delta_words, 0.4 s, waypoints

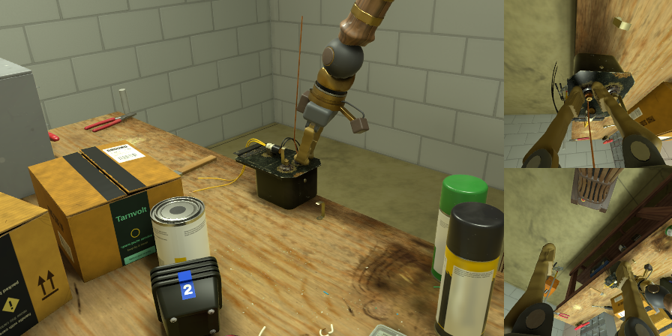R 368 89 1036, 0 100 0, -37 0 -93, 100. L 85 370 855, -31 94 15, -44 0 -90, 14. Camera 468, -3 42 91, 100 6 0

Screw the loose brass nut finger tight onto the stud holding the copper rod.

R near 1 tipaway 0 L left 2 up 1 ccw 12 tipleft 1 close 6
